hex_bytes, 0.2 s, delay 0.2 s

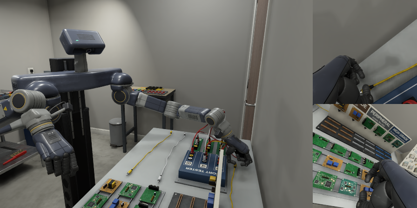R -265 349 517, 0 100 1, 82 0 -57, 10, tips 17 29 107, 18 64 108, 7 43 74, -10 41 66, -21 39 60. L 358 496 801, 0 100 0, -93 0 37, 6, tips 18 -33 105, 18 -65 107, 6 -43 74, -10 -40 66, -21 -39 59. Base. Camera 508, 0 26 97, 100 0 0

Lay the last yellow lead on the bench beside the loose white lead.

800800800800800800E52800800800800800800800800800800800800800800800800800800800800800D87801814801800800800800800800800800800800800800800800800
